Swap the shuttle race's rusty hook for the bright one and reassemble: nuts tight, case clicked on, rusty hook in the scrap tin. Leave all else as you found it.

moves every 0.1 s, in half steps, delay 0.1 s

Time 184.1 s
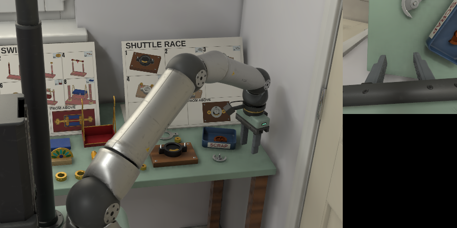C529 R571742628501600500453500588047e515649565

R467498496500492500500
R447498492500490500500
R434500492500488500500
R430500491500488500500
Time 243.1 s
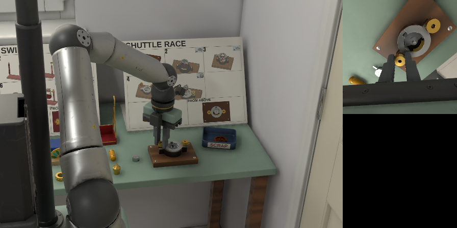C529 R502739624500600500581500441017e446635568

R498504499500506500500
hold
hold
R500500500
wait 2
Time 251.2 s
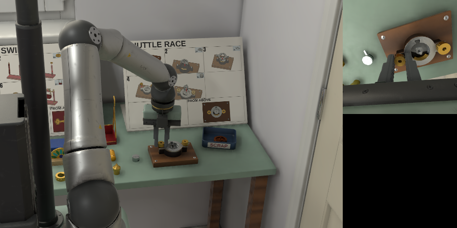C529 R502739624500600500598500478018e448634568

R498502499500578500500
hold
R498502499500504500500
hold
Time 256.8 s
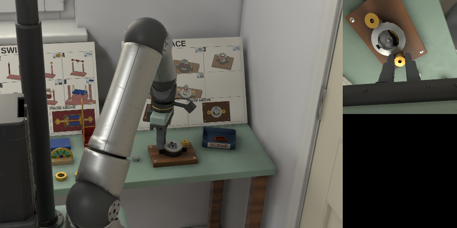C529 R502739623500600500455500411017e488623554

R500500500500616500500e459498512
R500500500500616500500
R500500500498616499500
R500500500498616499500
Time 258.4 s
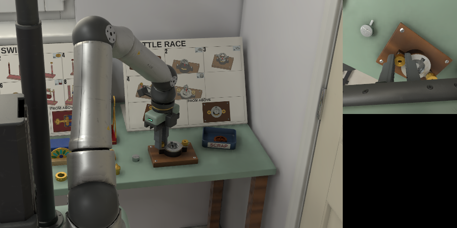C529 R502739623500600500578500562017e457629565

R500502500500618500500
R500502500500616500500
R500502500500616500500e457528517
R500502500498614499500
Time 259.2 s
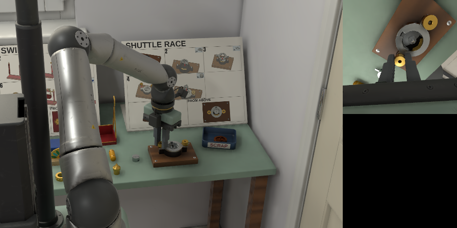C529 R502739623500600500578500437017e445637569

R500502500500500500510
hold
hold
hold
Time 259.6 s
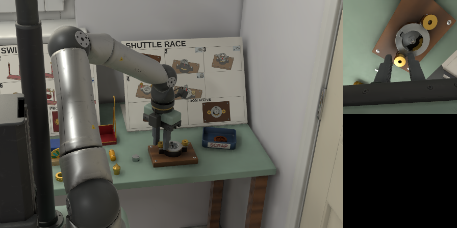C529 R502740623500600500578500437027e445637569

R500498500500480500500
R500498500500436500500
R500500500500400500500
R500500500500386500500
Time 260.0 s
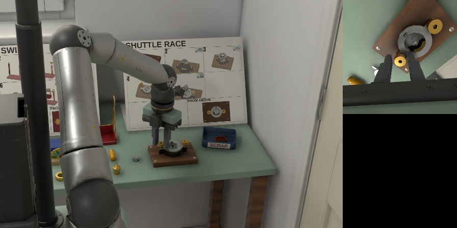C529 R502740623500600500594500465027e449633567

R500500500500382500500
R500500500500382500500e534480487
R500498500500384500500
R500498500500384500500
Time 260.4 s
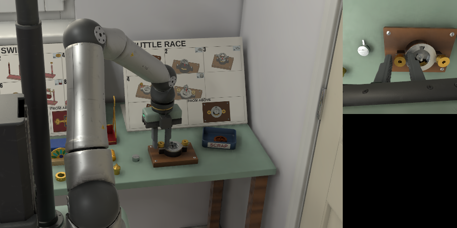C529 R502740623500600500586500551027e457629564

R501500498499384502500
R500500500499384502500
R500500500500382500500
R500500500502384501500e531490487
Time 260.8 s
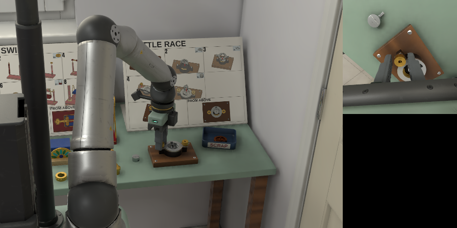C529 R502740623500600500525500597027e464626562

R500500500500384500500
R500500500500382500500
R500498500499384502500
R500498500500386500500
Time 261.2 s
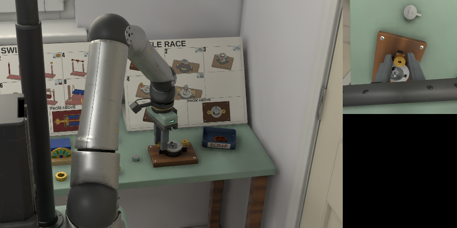C529 R502739623500600500431500572027e474624559

R500500500500384500500
R500500500500384500500
R500500500500384500500e529498493
R500500500500384500500
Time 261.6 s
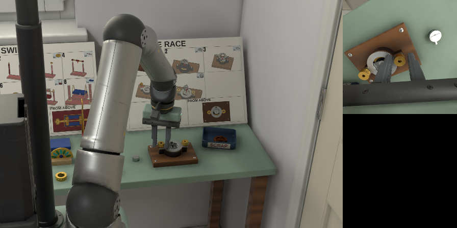C529 R502739624500600500400500492027e481623556

R500500500500384500500
R500500500500384500500
R500500500500384500500
R500500500500384500500
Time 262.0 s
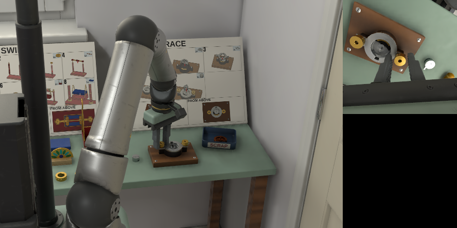C529 R502739623500600500435500424027e487623555

R500500500500384500500e528506492
R500500500500384500500
R500500500500384500500
R501500498500384500500
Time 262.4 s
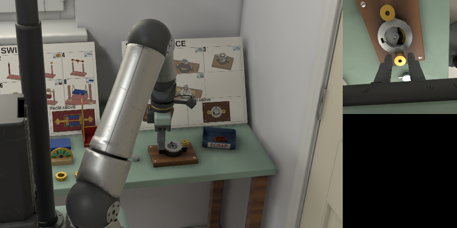C529 R502739624500600500529500404027e496625552

R500500500500382500500
R500500500500384500500
R500500500500402500500
R500500500500448500500e513504497
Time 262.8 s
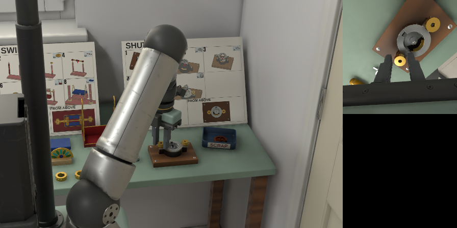C529 R502739623500600500588500453027e503627550

R500500500500486500500
hold
hold
R500500500500500500472
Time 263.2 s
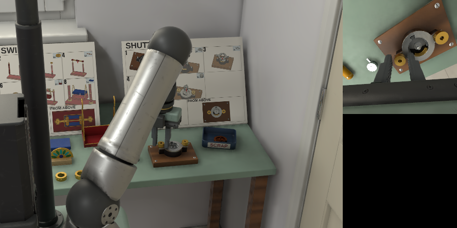C529 R502739623500600500597500474027e504627550

hold
hold
hold
R500500500500518500500
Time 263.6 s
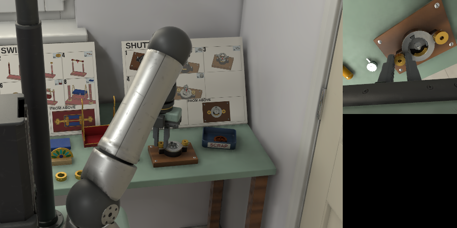C529 R502739623500600500597500474018e504627550

R500502500500562500500
R500502500500598500500
R500502500500612500500
R500502500500612500500
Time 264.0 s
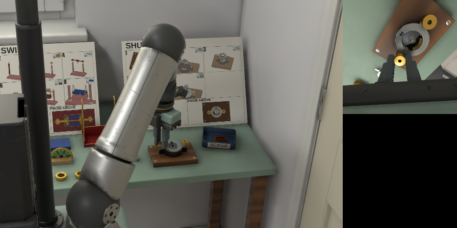C529 R502739623500600500562500422018e499625551

R500502500500612500500e460490511
R500502500500612500500
R500502500500612500500
R500502500500612500500
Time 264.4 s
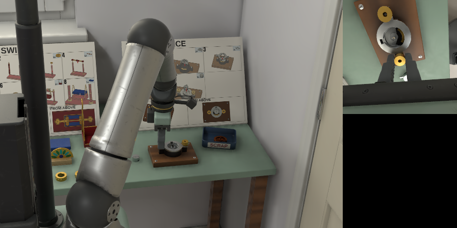C529 R502739623500600500481500402018e491624554

R500502500500612500500
R500502500500612500500
R500502500500612500500
R500502500498612499500e461500512
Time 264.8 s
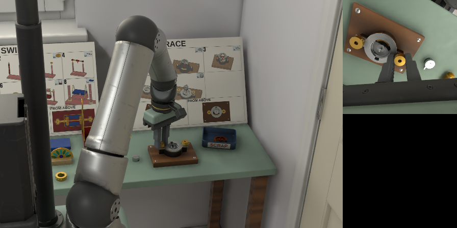C529 R502739623500600500413500450018e485623555

R500502500498612499500
R500502500500612500500
R500502500500612500500
R500502500500612500500
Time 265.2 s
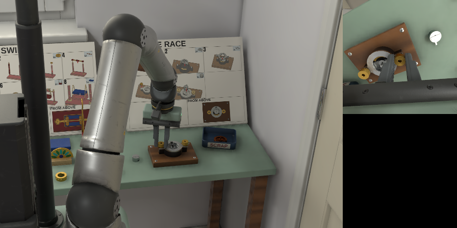C529 R502739623500600500406500534018e477623558

R500502500500612500500
R500502500500612500500e460508514
R500502500500612500500
R500502500500612500500
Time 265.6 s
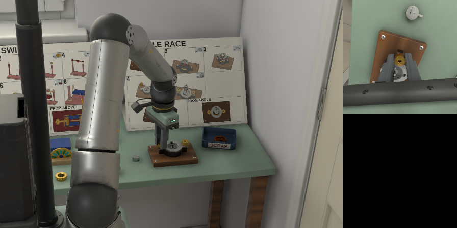C529 R502739623500600500464500593018e469625560

R500502500498614499500
R500502500498612499500
R500502500500612500500
R500502500500594500500
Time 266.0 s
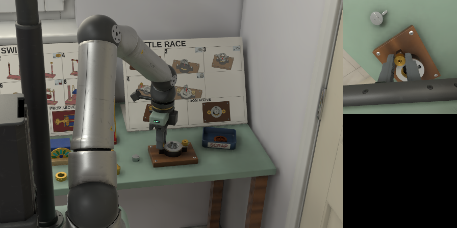C529 R502739623500600500547500588018e462627563

R500502500500550500500
hold
R500502500500502500500
hold
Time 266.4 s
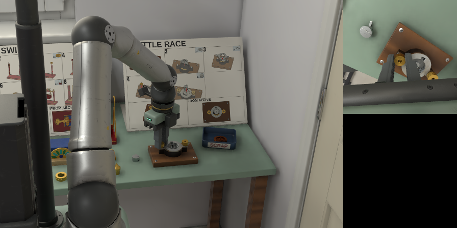C529 R502739623500600500566500575018e460627563

hold
R500502500500528500500e484508507
R500502500500556500500
R500502500500566500500
R500502500500564500500
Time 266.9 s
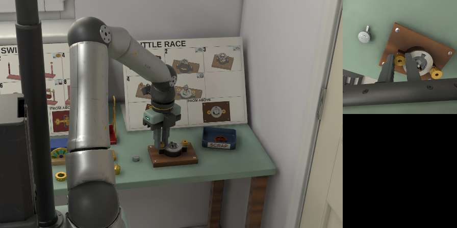C529 R502739623500600500584500555018e456629565

R500502500500548500500
R500502500500532500500
R500500500500494500500
hold
